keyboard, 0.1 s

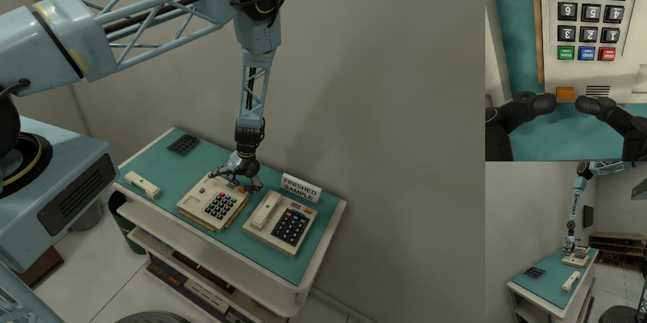R 21 834 762, -5 100 3, -84 -6 53, 22, tips 0 -24 158, 30 124 157, 0 22 160, -30 122 160. Base. Camera 896, 2 68 74, 100 -3 0

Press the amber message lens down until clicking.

> f1 w1 x9
